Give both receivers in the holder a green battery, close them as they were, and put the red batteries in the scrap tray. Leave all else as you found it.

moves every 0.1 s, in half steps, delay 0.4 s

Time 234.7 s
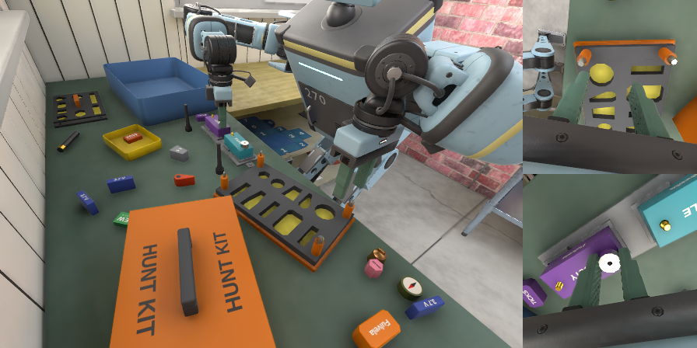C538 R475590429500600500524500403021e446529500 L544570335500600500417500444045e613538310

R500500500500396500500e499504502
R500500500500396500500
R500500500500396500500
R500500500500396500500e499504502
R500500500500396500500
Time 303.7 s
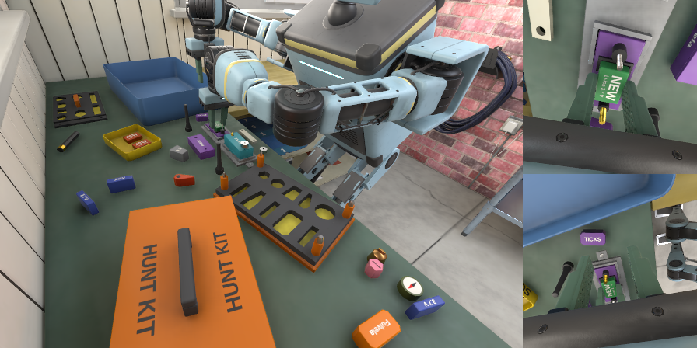C538 R458569468501600500584499555039e462527544 L468594436489598516417499444028e521549367

L500516500
L500520500
L500524500
L500526500
L500520500e501502498
L500512500
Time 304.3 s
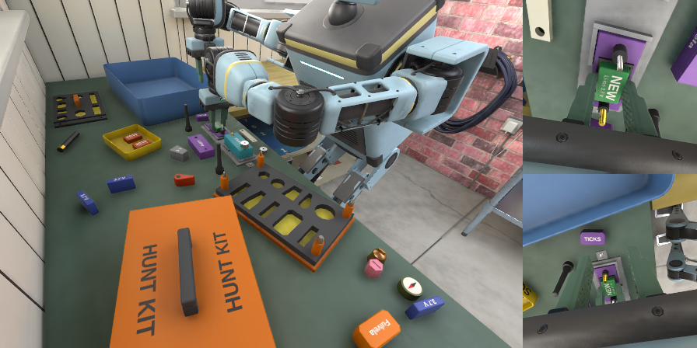C538 R458569468501600500584499555039e462527544 L468594436489598516417499444028e521550367

L500500500
L500492500
L500490500
hold
hold
hold
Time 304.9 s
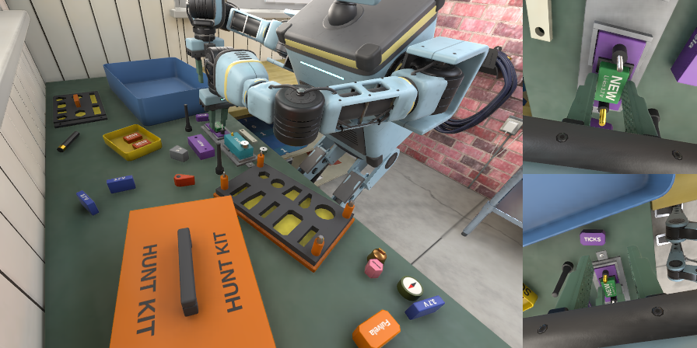C538 R458569468501600500584499555039e462527544 L468594436489598516417499444028e521549366

L500504500
L502508501
hold
hold
hold
R500500500500500500492 L498500499500500500517
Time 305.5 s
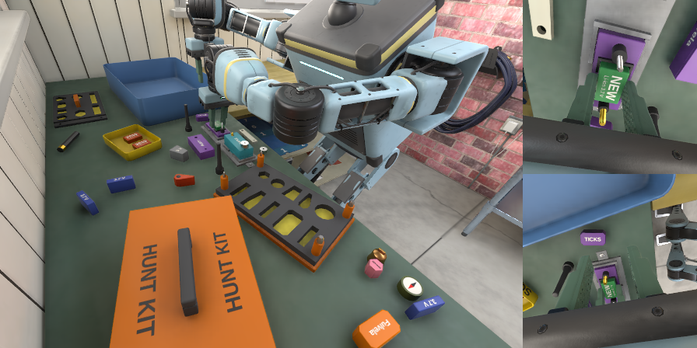C538 R458569468501600500584499555039e462527544 L468594436489598516417499444028e521549366

hold
L500500500
hold
R504500495 L500492500
R514498489 L501476498
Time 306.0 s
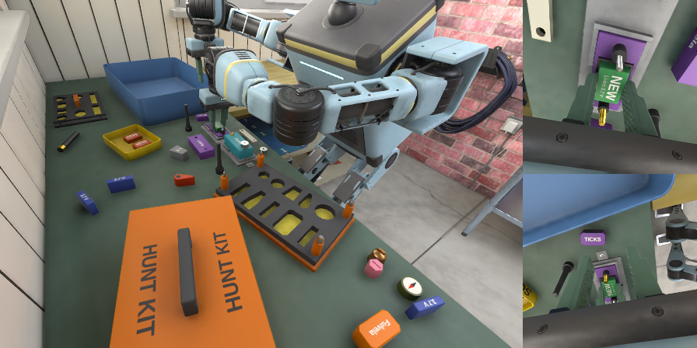C538 R458569468501600500584499555031e462527544 L468594436489598516417499444038e521549366

R529506474 L511460485
R546524455 L527452464
R560538443 L542454440498500499500
R567542438e468488429 L555468424497500497500e533482425
R567544438e467488420 L562480418497500497500
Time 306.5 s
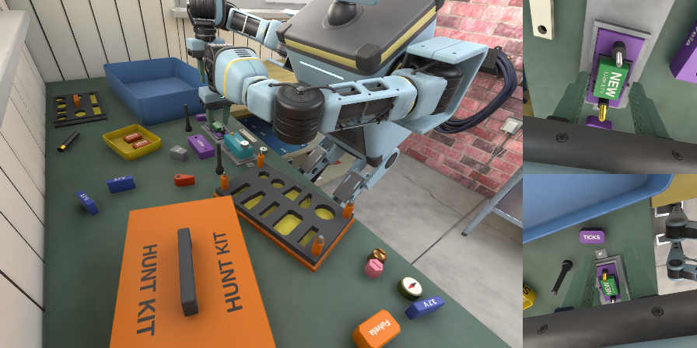C538 R460569466501600500584499554031e460526541 L469591436489598516417499444045e521547365

R567544438e469496406 L565486413495500496500
R567546438e473502398 L565488413495500496500
R568546436500498500500e476506391 L565488413495500496500
R563546441e483510394 L566486415495500496500
R555548450e494514405 L564486415495500496500
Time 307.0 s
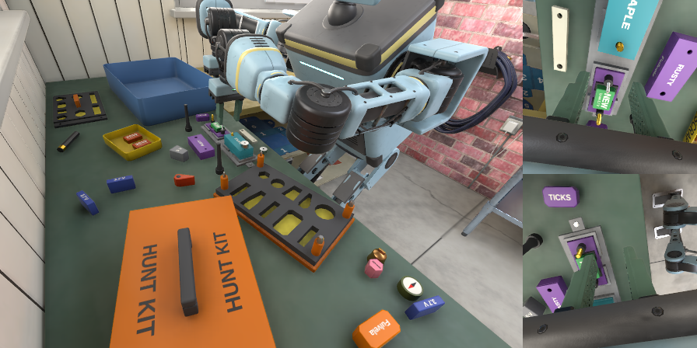C538 R477580450501600500584499555031e451524520 L482581417490599514417499444045e531543345

R538544464 L564488415495500496500
R519534482 L564488415493500495500
R508520492 L564484415495500496500
L566486415495500496500
L564486415495500496500
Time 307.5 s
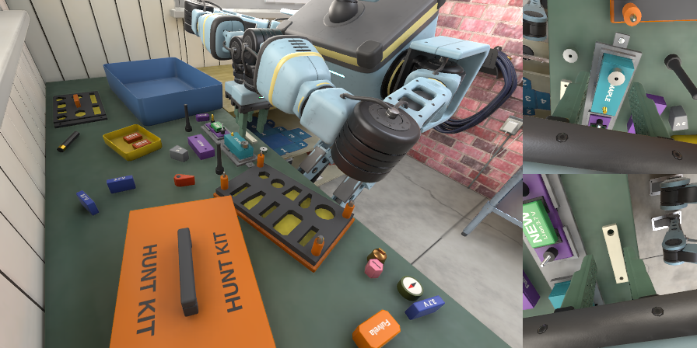C538 R494593435501600501583499555031e447527494 L500578394493599510417499444045e549542325

L564486415493500495500e595488463
L564486415493500495500e599486469
L564486415495500496500
L564488415495500496500
L564486415495500496500
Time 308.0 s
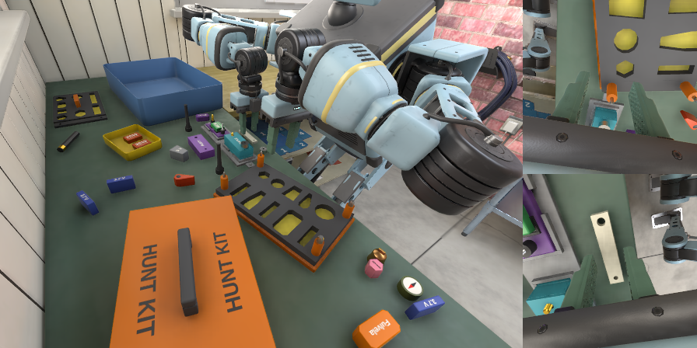C538 R496596433501600501583499555031e447529492 L518573370496600505417499444045e574540312

L560486419497500497500
L555488424
L544496441
L530506463
L514508482498500499500
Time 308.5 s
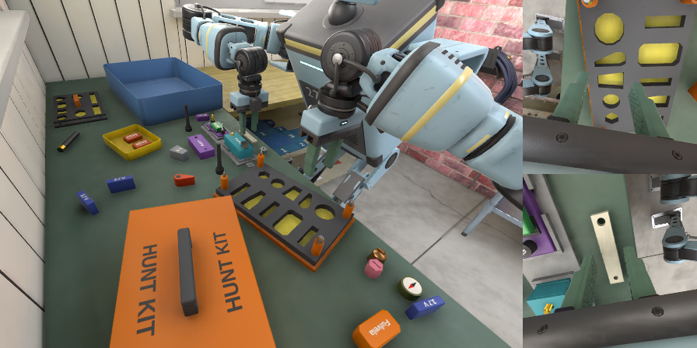C538 R496596433501600500583499555031e447529492 L536569346499600501417499444045e603539309

L503504493
hold
hold
hold
R500514500
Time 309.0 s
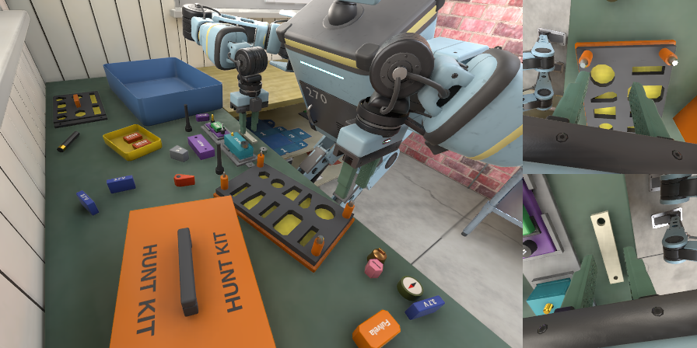C538 R496596433501600501583499555031e447529492 L545570335499600500417499444045e614539310

R500524500
R500524500
R498516499
R500508500
hold
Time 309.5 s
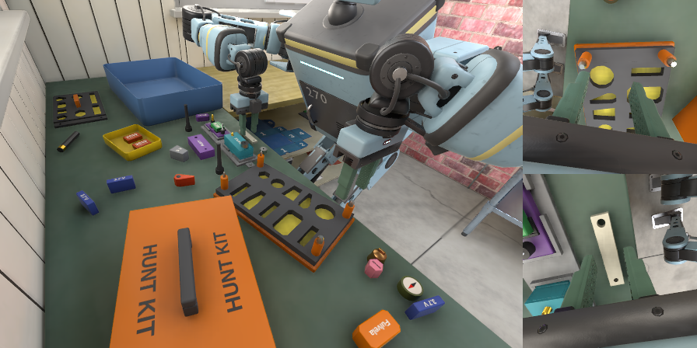C538 R496599433501600501583499555031e447531492 L545570334499600500417499444045e614539310

hold
R500500500500500500469
hold
hold
hold
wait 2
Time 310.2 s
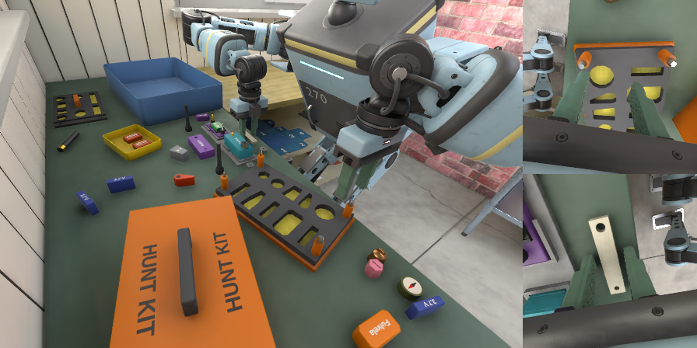C538 R495601433501600501583499555031e447532491 L545570334499600500417499444045e614539310

R500498500
R500484500
R496468500
R483446504
R464432506
R440442508
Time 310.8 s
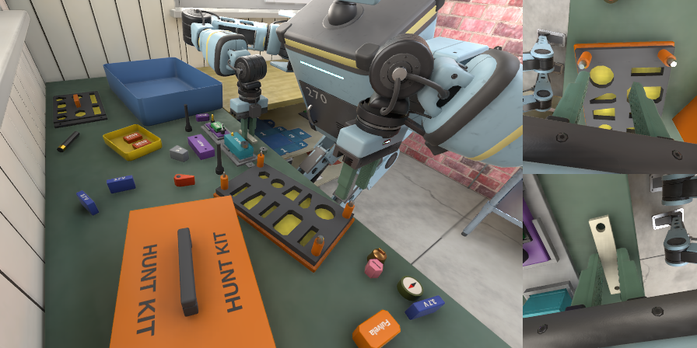C538 R495601433501600501583499555017e447531492 L545570334499600500417499444045e614539310

R419460510e504482565
R414480512
R421496511
R446508509
R469512506
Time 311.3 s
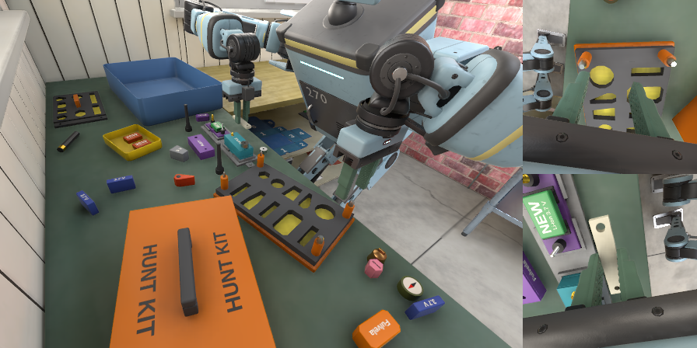C538 R485587435501600500583499555017e448524504 L545570334499600500417499444045e614539310

hold
R498502499
hold
R500500500
R500502500
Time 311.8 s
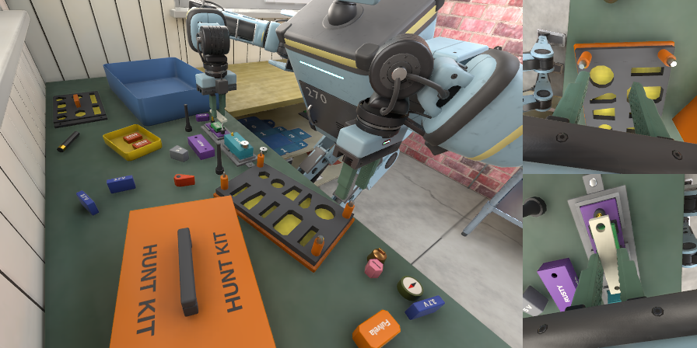C538 R470587437501600501583499555017e449527511 L545570334499600500417499444045e614539310

R500504500500502500500
R500508500
R500516500
R500522500
R500524500
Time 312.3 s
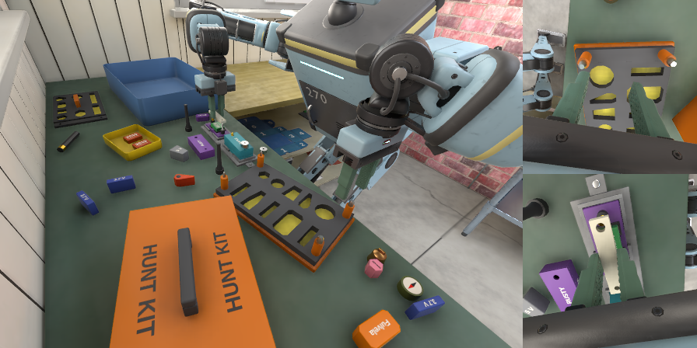C538 R470587437501600501584499555017e449527511 L545570334499600500417499444045e614539310

R500522500
R500516500
R500510500
hold
hold
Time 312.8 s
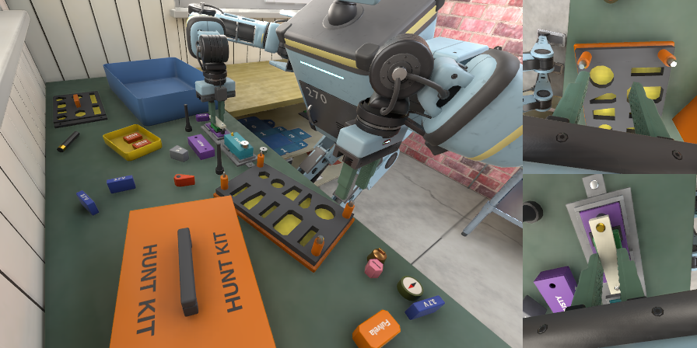C538 R470593437501600501584499555017e448530510 L545570334499600500417499444045e614539310

R500502500500500500540
hold
hold
hold
hold
hold
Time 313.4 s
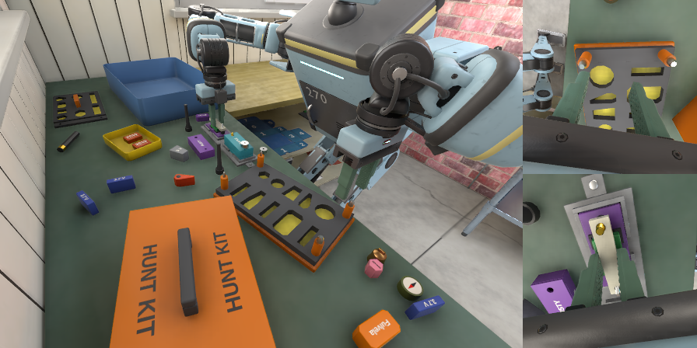C538 R470594437501600500584499555027e448530510 L545570334499600500417499444045e614539310

R500492500
R500478500
R495468487e501478487 Le500498500
R486464461
R480476436
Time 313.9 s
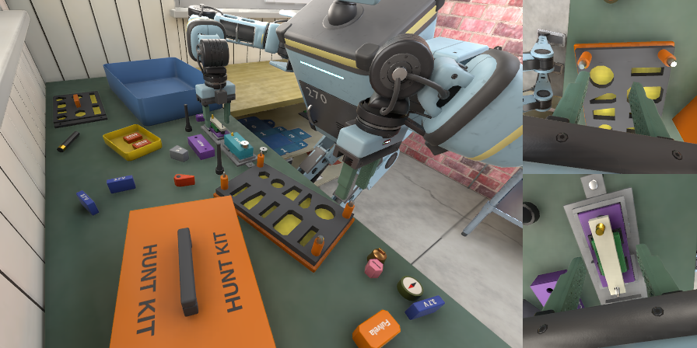C538 R470594437501600501584499555057e448530510 L545570334499600500417499444045e614539310

R472494415 L500502500
R470510410
R472520415e503504423
R479524438e504508441
R489524467
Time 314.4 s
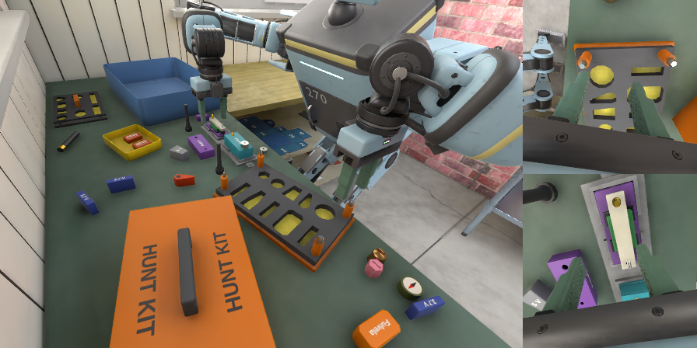C538 R466587427501600501584499555057e448527498 L545570334499600500417499444045e614539310

R495520487
hold
hold
hold
R500512500
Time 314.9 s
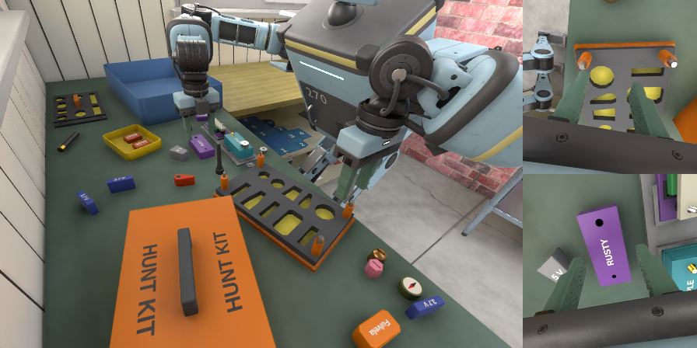C538 R461592410501600501584499555057e448529485 L545570334499600500417499444045e614539310

R500522500
R500526500
R500524500
R500518500
R500510500
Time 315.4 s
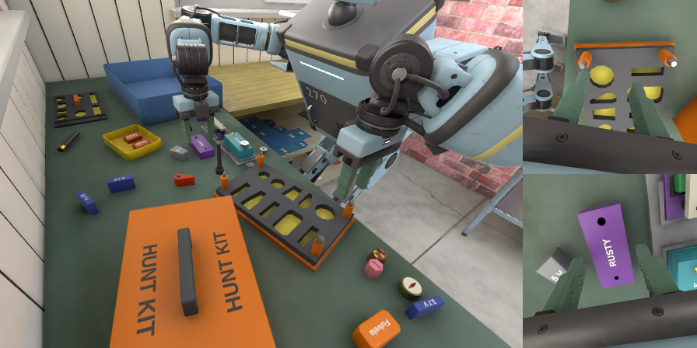C538 R461594410500600501584499555057e448531485 L545570335499600500417499444045e614539310

hold
hold
hold
R500500500500500500460
R500500500500500500460
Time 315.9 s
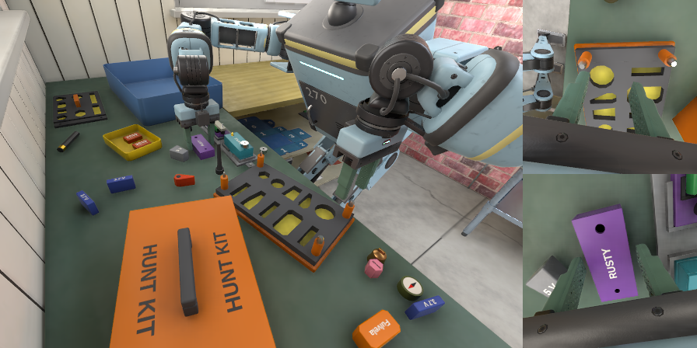C538 R461599410501600501584499555057e448533485 L545570335499600500417499444045e614539310

R500500500500500500460
R500500500500500500490
R500492500500500500490
R499476502500500500490
R503454512
R511434529e499462532
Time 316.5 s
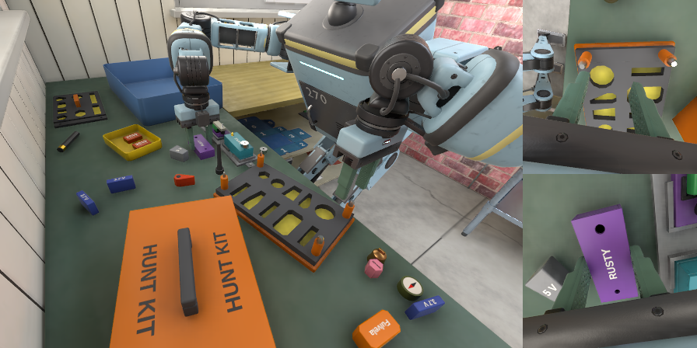C538 R461599410500600500584499555044e448533485 L545570335499600500417499444045e614539310

R519434552e501458553
R525450577
R529474587
R529490587
R524502570501498498500
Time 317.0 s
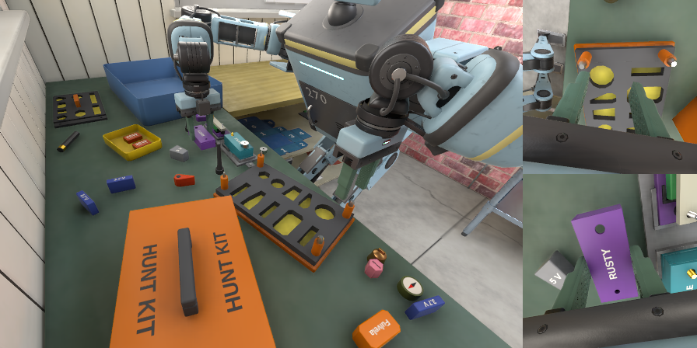C538 R462588414500600500584500555044e448526492 L545570334499600500417499444045e614539310

R516510544
R508512521
hold
hold
hold
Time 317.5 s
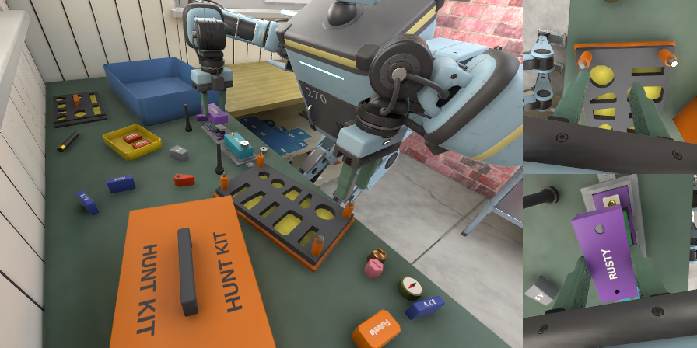C538 R469583435501600500583500555044e449526510 L545570335499600500417499444045e614539310

R500504500
R500510500
R500522500502502501500
R498532499e497508497
R498536499500500500500e498508499
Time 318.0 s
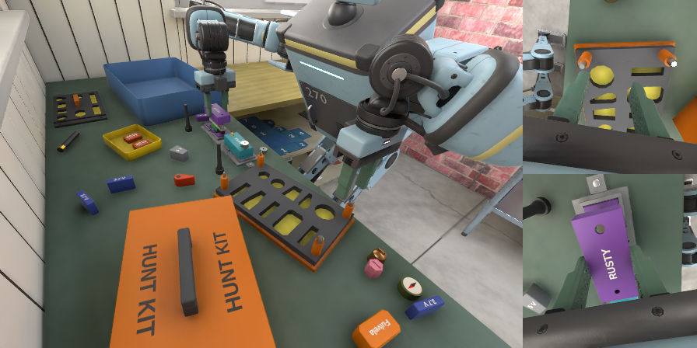C538 R470584437501600500583499555044e449526511 L545570335499600500417499444045e614539310

R500534500
R502526501
R500514500
R500506500
hold
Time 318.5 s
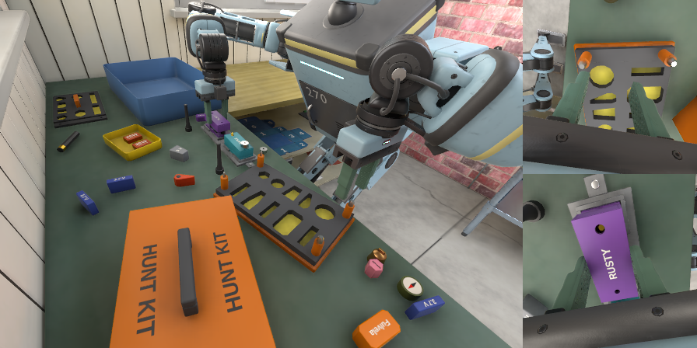C538 R470593437501600501584499555044e448529510 L545570335499600500417499444045e614539310

hold
R500502500500500500511
hold
hold
hold
R500490500
